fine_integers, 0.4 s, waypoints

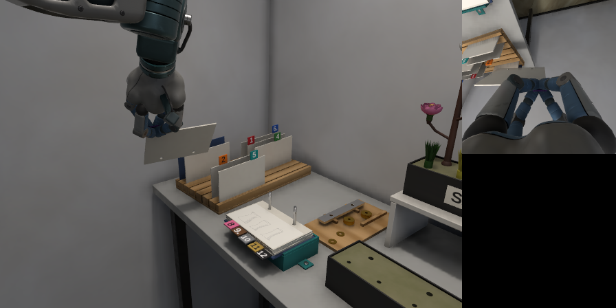R 652 149 257, 13 54 -83, -55 74 39, 2, tips 0 -8 156, 10 0 154, 0 13 155, -14 0 155. Base. Camera 361 -505 471, 56 75 -37, 80 -60 -2
65214,14914,25683,-7564,26578,7276,200,0,-818,15567,1033,0,15372,0,1282,15451,-1374,0,15518,0,0,0

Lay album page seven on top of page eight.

67799,11702,23683,-2775,25015,6879,0,0,1279,14170,-1474,0,13566,200,-822,14052,1325,-1100,13618,3,0,-1
